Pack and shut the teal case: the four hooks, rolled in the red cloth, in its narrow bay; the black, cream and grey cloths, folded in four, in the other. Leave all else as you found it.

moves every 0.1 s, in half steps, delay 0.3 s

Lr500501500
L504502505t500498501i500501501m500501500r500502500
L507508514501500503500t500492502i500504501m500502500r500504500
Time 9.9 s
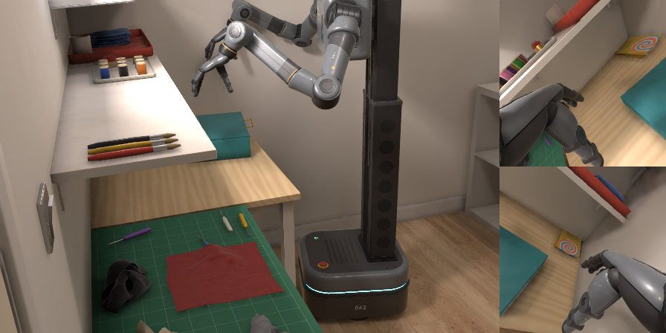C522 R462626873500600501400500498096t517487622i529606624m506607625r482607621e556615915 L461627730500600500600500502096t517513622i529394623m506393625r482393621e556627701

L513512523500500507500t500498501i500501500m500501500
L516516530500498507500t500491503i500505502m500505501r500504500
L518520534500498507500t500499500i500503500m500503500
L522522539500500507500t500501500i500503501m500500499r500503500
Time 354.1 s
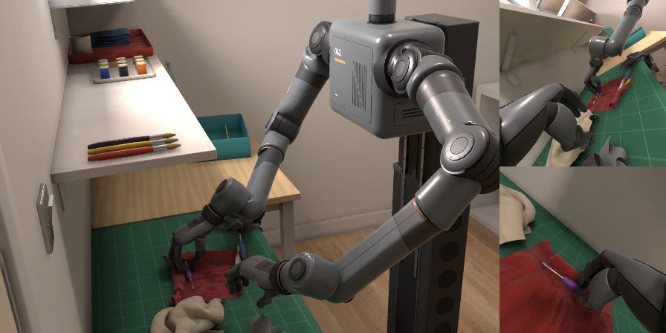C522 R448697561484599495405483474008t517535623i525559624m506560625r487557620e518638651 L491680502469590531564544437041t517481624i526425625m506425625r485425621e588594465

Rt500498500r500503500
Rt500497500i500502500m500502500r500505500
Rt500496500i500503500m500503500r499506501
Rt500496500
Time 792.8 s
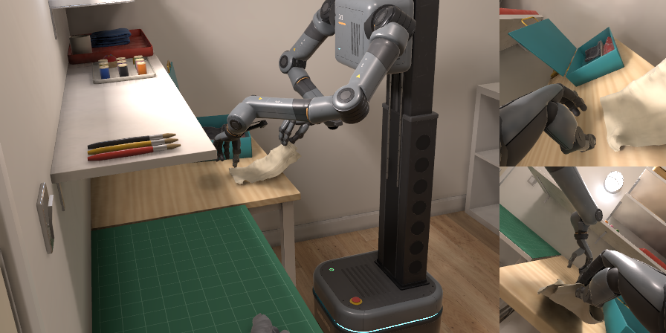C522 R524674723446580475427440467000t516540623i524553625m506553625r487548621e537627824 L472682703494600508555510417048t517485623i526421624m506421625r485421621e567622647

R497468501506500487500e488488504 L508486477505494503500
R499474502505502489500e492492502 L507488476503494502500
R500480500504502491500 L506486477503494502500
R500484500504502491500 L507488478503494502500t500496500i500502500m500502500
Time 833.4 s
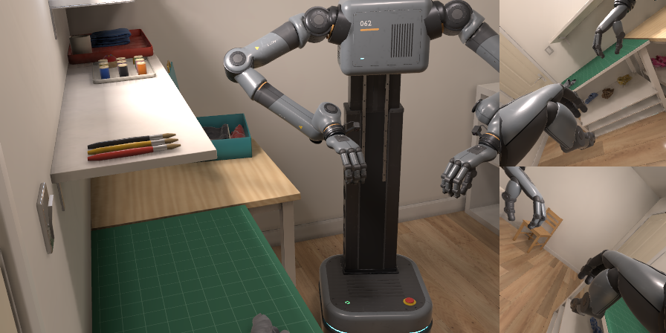C522 R568665612511591459525458413039t517519623i526575625m506575625r485575621e486601702 L633670595477597488585526545041t517482623i526425625m506425625r485424621e711619685

B506500500
B515500499
B524500499
B533500500
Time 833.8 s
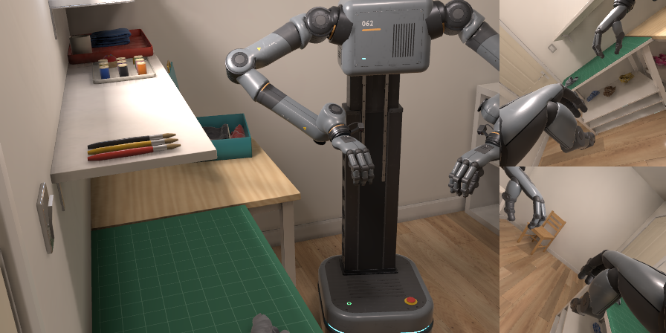C522 R572665611512591460527458414039t517519623i526575625m506575625r485575621e487600697 L637671596477596487584526547041t517482623i526425625m506425625r485424621e712619688

B541500500
B548500501
B554500501
B560500500
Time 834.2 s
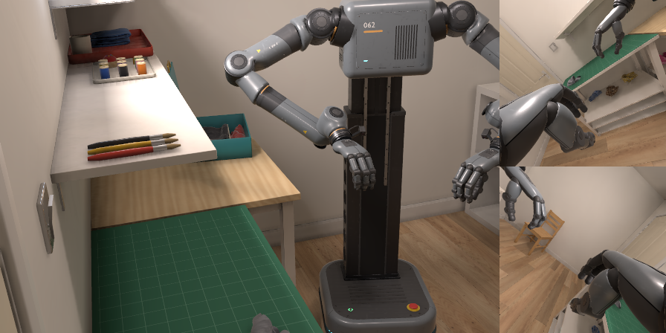C522 R571664600512590459527457414039t517519623i526575625m506575625r485575621e487600687 L636670584477596487584526547041t517482623i526425625m506425625r485424621e712619678

B564500500
B566500500
B567500500
B567500499
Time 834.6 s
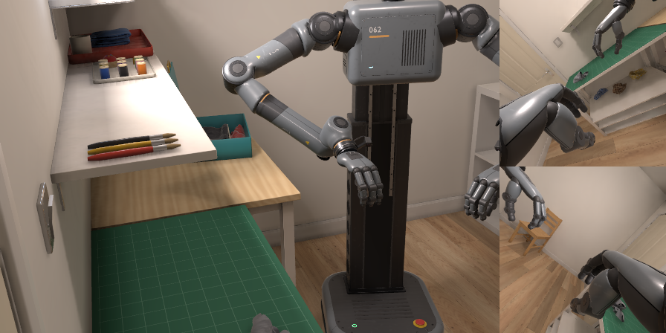C522 R570664575512591459527457414039t517519623i526575625m506575625r485575621e487600664 L635670559477596487584526547041t517482623i526425625m506425625r485424621e712619654

B566500499
B564500499
B561500500
B556500500
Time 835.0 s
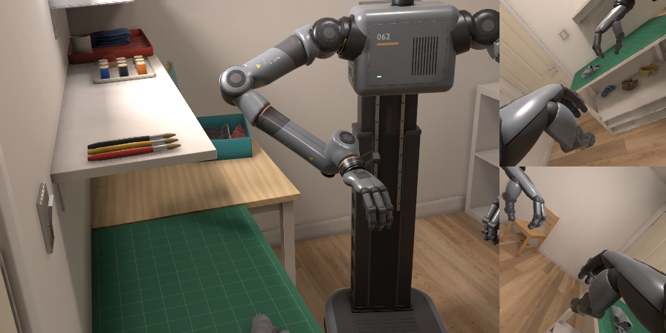C522 R570665544512591460527458413039t517519623i526575625m506575625r485575621e486600634 L635671529477597487584526547041t517482623i526425625m506425625r485424621e711619625

B550500500
B542500499
L499496504 B534500500
B526500500
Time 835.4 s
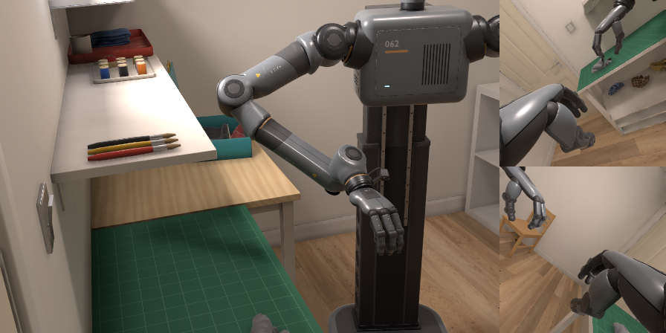C522 R569665518512591460527458413039t517519623i526575625m506575625r485575621e485600607 L634671502477597487584526547041t517482623i526425625m506425625r485424621e710619597

B518500500
B509500499
B502500496
B502500487
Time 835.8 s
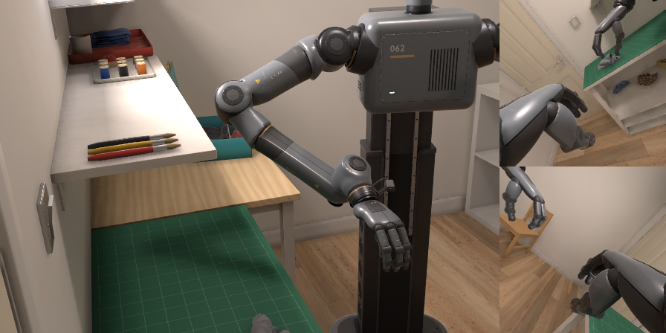C522 R569665504512591460527458413039t517519623i526575625m506575625r485575621e485600591 L634671488477597487585526547041t517482623i526425625m506425625r485424621e710619581

B505500475
L497500498 B507500463
R496504495 B509500453
B512499445
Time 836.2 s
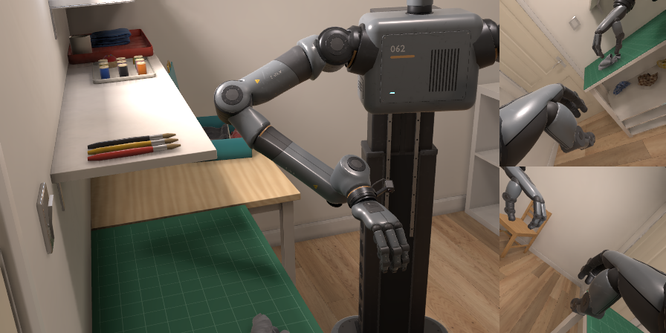C522 R566664504511591459525457413039t517519623i526575625m506575625r485575621e485600590 L631670486477596487585526545041t517482623i526425625m506425625r485424621e709619578

R496498502 B514499438
L497500501 B514499433
L497500501 B515499428
B516499424
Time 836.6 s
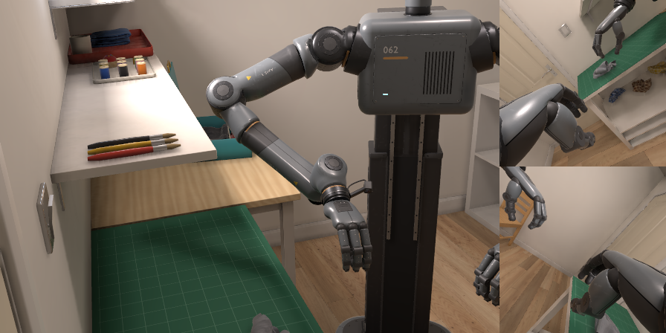C522 R547665506505591458511458410039t517519623i526575625m506575625r485575621e480600603 L608670479475596491591526531041t517482623i526425625m506425625r485424621e701619560

B517499423
B517499423
B516499425
B515499428
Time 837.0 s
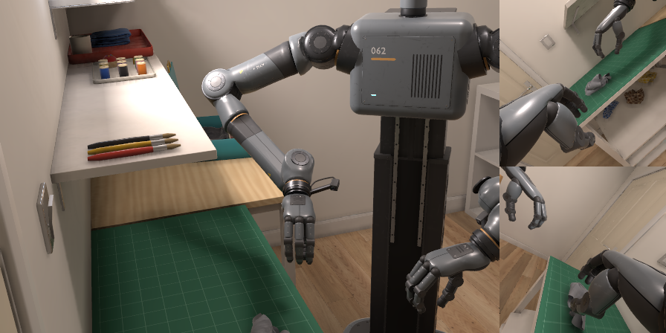C522 R519664516496591458491458410039t517519623i526575625m506575625r485575621e476600625 L573670476474597497596526510041t517482623i526425625m506425625r485424621e682619534

B514499433
B513499440
B511499449
B509499458
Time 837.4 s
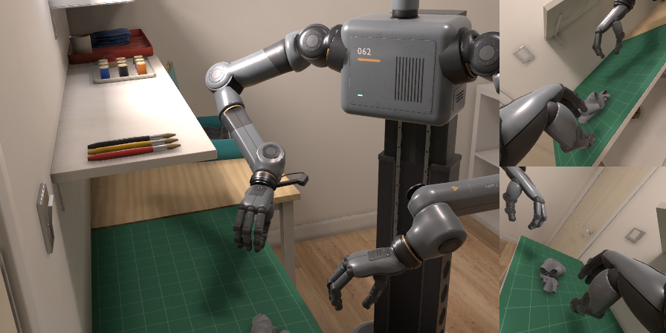C522 R494665531486591460471458414039t517519623i526575625m506575625r485575621e477600647 L538670480474597503596526488041t517482623i526425625m506425625r485424621e657619512

R503500499 L503500499 B507499468
L503498499500500500500 B505499479
L504498498 B502500490
R502498497 L504500498
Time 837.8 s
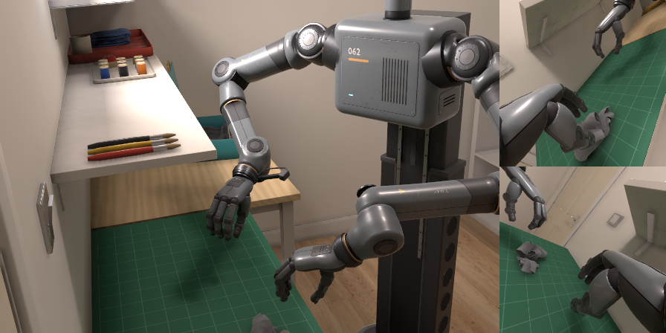C522 R480665544480591463458458420039t517519623i526575625m506575625r485575621e481600663 L515671487475597507593526474041t517482623i526425625m506425625r485424621e636619500

hold
hold
hold
hold
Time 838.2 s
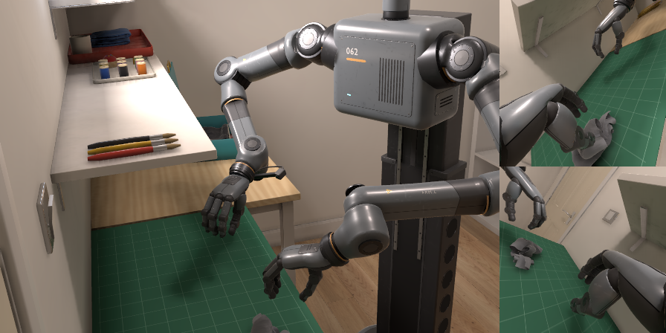C522 R478664547479591463456458421039t517519623i526575625m506575625r485575621e483600667 L512671489475597508592526471041t517482623i526425625m506425625r485424621e631619497

hold
hold
hold
hold
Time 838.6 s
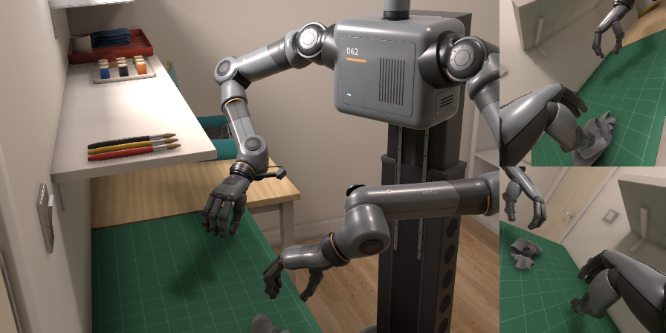C522 R478665547479591463456458421039t517519623i526575625m506575625r485575621e483600667 L512671489475597508592526471041t517482623i526425625m506425625r485424621e631619497

hold
R507506490497502501500
R516510480495504504500i500499500r500499500
R522514471494506506500m500499500
R525518466494506506500m500499500
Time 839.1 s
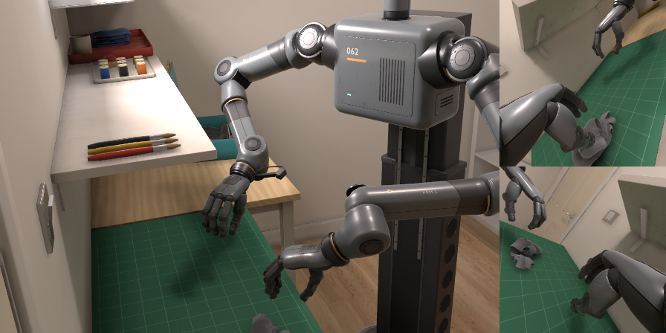C522 R478665546479590463456457421039t517519623i526575625m506575625r485575621e483600667 L512670489475597508592526471041t517482623i526425625m506425625r485424621e631619497

R528522461491506506500t500505500i500498500
R531524458490508508500t499500500i500499500r500499500e519556457
R531524453490508508500t500504500i500498500m500499500e521554451
R532524452489508509500t500499500i500499500m500499500e527554448
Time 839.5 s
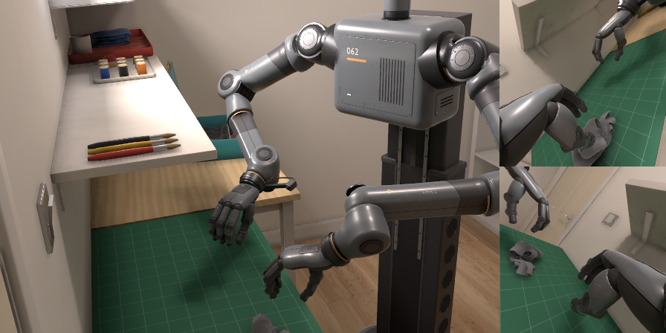C522 R483668539474588459454452425038t517519623i526574625m506574624r485574621e485609662 L512670489475597508592526471041t517482623i526425625m506425625r485424621e631619497

R532526452487508508500i500501500e532552449
R531528453488508507500t500499500i500500499r500499500e533548447
R527528456490508508500i500501500e533540447
R525526459490508508500e532534449
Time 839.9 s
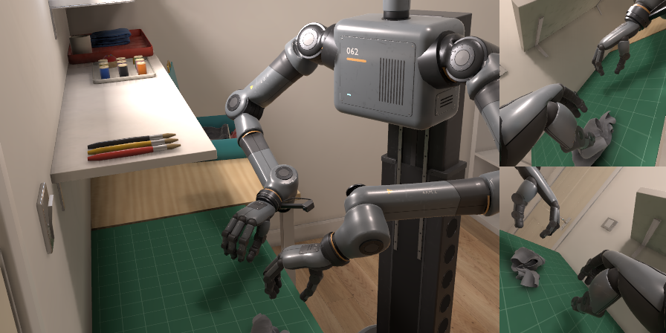C522 R490673529466582454452443433035t517522623i526572625m506573624r485574621e490622651 L512670489475597508592526471041t517482623i526425625m506425625r485424621e631619497

R520524463491506506500t500504500i500498500m500499500
R517524468492506504500t500501500i500499500r500499500
R513522473494506506500t500503500i500498500
R511522476494504506500t500499500m500499500
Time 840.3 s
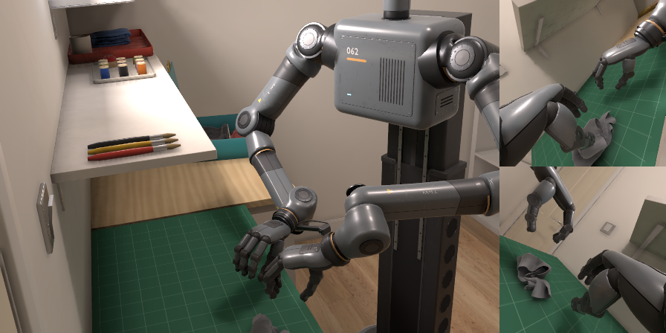C522 R495679519459576450452435441036t517521623i526573625m506573624r485573621e497631640 L512671489475597508592526471041t517482623i526425625m506425625r485424621e631619497

R508524477494504506500
R507524478495504504500t500499500m500501500r500499500
R507522478495504504500m500499500
R506522480497504505500m500501500
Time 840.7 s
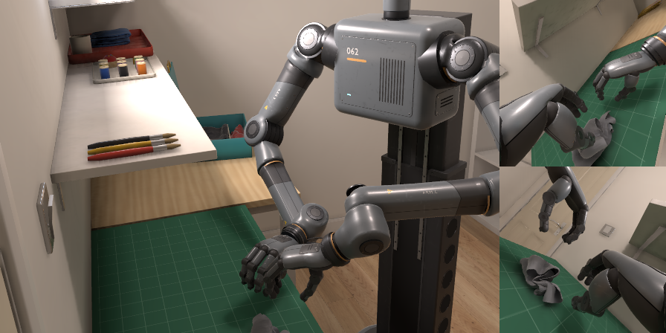C522 R498684513454572448452431446032t517523623i526571625m506572624r485572621e503635631 L512670489475597508592526471041t517482623i526425625m506425625r485424621e631619497

R507520483497504505500t500504500i500498500m500499500
R506518484496504502500t500501500i500499500m500498500r500499500
R503514485497502501500t500503500i500498500m500499500
R501510488499500502500t500499500i500501500m500499500
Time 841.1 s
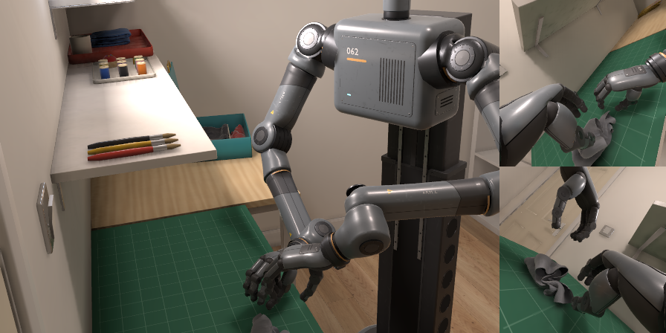C522 R499690508450569448453427450032t517522623i526571625m506572624r485571621e508638624 L512671489475597508592526471041t517482623i526425625m506425625r485424621e631619497

R498508492
R494504491t500499500i500500501
R489502491i500499500m500499500
R486502493i500499500m500500501
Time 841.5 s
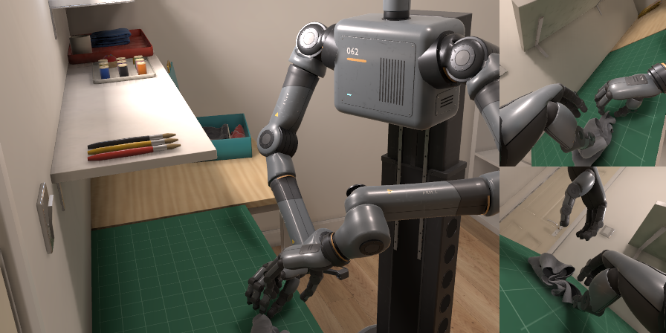C522 R500693505448567447453426452029t517524623i526570625m506570624r485570621e512638619 L512671489475597508592526471041t517482623i526425625m506425625r485424621e631619497

R483502493m500499500
R482502495r500499500
R483502496t500501500
R487500498
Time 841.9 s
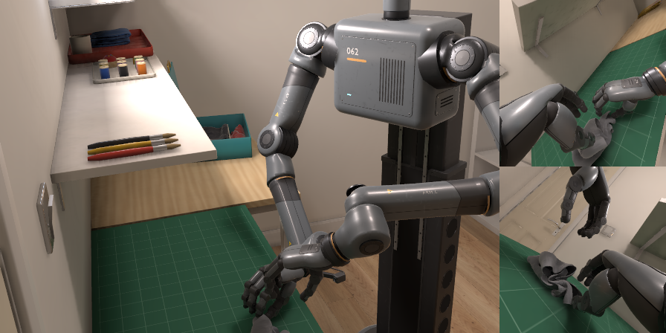C522 R497693503448567447453426452029t517524623i526569625m506570625r485570621e512638617 L512671489475597508592526471041t517482623i526425625m506425625r485424621e631619497

hold
hold
hold
R500500500
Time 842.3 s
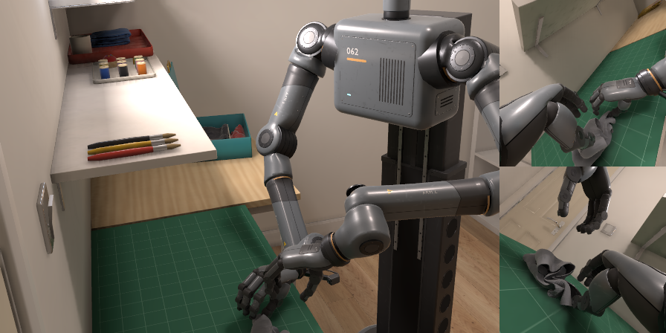C522 R494694502448567447453426452028t517524623i526569625m506569624r485569621e511637616 L512671489475597508592526471041t517482623i526425625m506425625r485424621e631619497

Rt500502500i500498500m500498500r500498500
Rt500504500i500497500m500499500r501494500
R499500502t500501500i500498500m500498500r500499500
Rt500504499i500497499r500496500
Rt500501500i500498500m500498500r500500499
R502502501t500502500i500498500m500499500r500496500
R501502503t500506498i500496499m500498499r500497500
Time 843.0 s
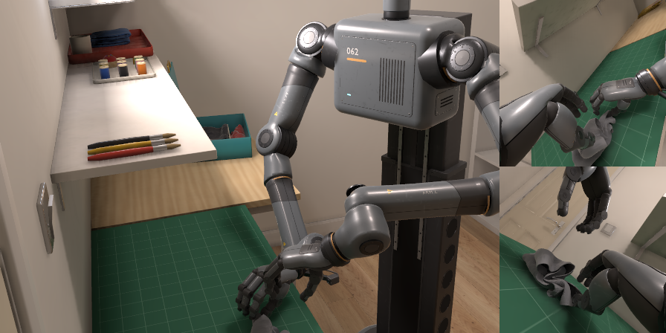C522 R494694502448567447453426452024t517527623i525567625m506568624r486565621e511637616 L512671489475597508592526471041t517482623i526425625m506425625r485424621e631619497

R501502503t500502500i500498500m500497500r500499500
R501502503t500504499i500497499m500498499r500497500
R501504503t500497502i500500501m500499501r500499500
R501504503t500501501i500497500m500496500r500497500
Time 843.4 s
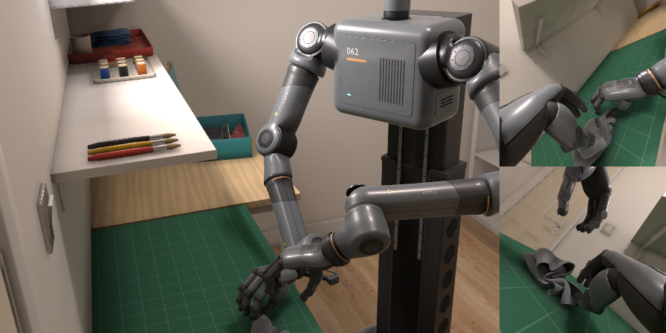C522 R494694503448567447453426452019t517530623i525564624m506566624r486563621e511637616 L512671489475597508592526471041t517482623i526425625m506425625r485424621e631619497

R502502504t500502501i500497501m500496501
R502502504t500505500i500496500m500495500r500497500
R503502502t500503500i500498500m500498500r500497500
R503502502t500508498i500496499m500498499r500495500
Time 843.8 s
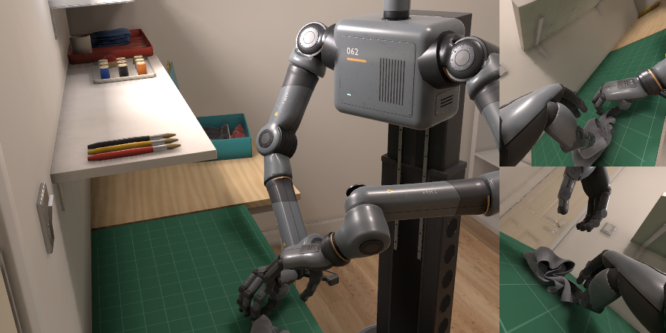C522 R494695503448567447453426452015t517531624i525562625m506563624r486561621e511637616 L512671489475597508592526471041t517482623i526425625m506425625r485424621e631619497

Rt501514495i499492497m500496498r500495500
Rt502517493i499490496m500495498
Rt502515493i499491496m500495498
Rt503517493i499489496m500496499
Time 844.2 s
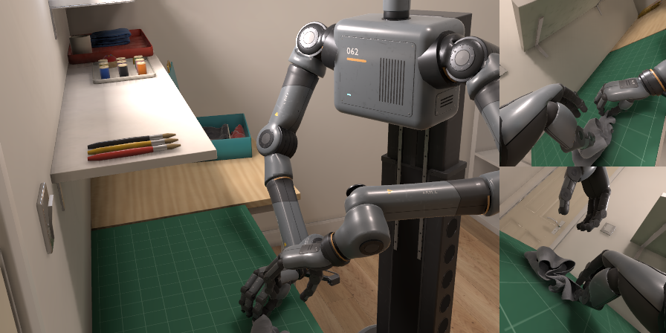C522 R495695504448567447453426452006t517536623i524558624m506559624r487557621e512638616 L512671489475597508592526471041t517482623i526425625m506425625r485424621e631619497

R502500501t503517493
Ri499488496
Rt503518492i499487495m500496498r500498500
Rm500495498
Ri499486494
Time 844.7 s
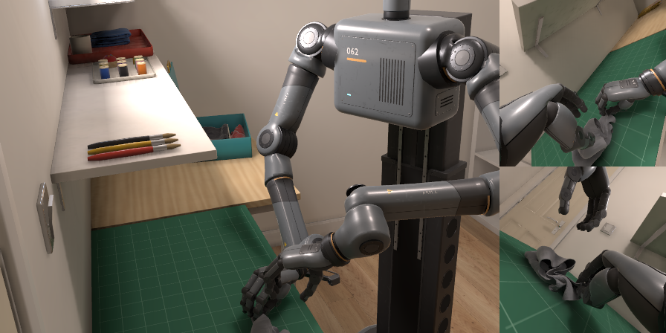C522 R495695504448567447453426452000t517543621i524556624m506555623r487553621e512638617 L512671489475597508592526471041t517482623i526425625m506425625r485424621e631619497

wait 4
R500500500
hold
R501500498
hold
R500498500
hold
hold
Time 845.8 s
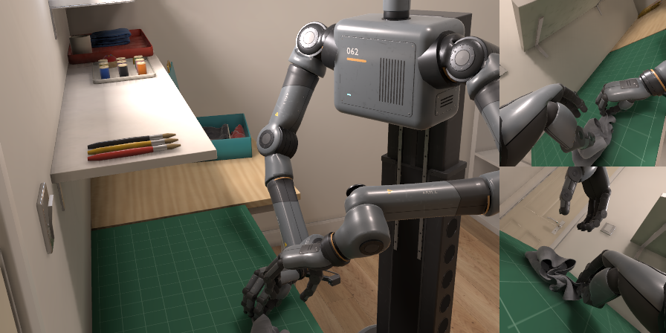C522 R495695504448567447453426452000t516544621i524556624m506555623r487551621e512638616 L512671489475597508592526471041t517482623i526425625m506425625r485424621e631619497

R500494500 L504498498500502500500
R499484497501500498500 L509496494500504500500
R501476496502498497500 L512494489500506500500
R503470495505496496500 L516494487500508500500
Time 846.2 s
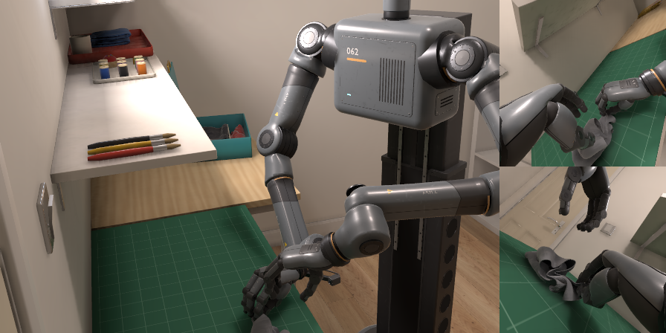C522 R495695504448567447453426452000t516544621i524556624m506555623r487551621e512638617 L512670489475597508592526471041t517482623i526425625m506425625r485424621e631619497

R501466496506494494500e474490514 L516494487500508500500
R502462494506494494500 L517494485500510500500
R501460496506494494500 L517492485501510498500
R501456496506494494500 L517490485500510500500
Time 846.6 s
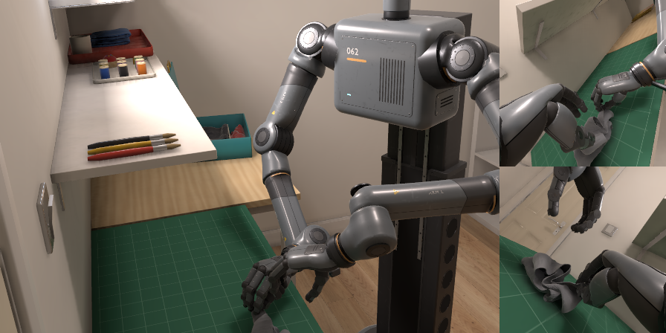C522 R495689503451570448452428449000t516544621i524556624m506555623r487551621e509637619 L515669486475597509591526466041t517482623i526425625m506425625r485424621e632617496

R502456497507492493500 L515492488500510500500
R501458498507492493500 L514492490500510500500
R503460499506492494500 L511492491502508501500
R502458501507490497500e473482511 L510492492502508501500
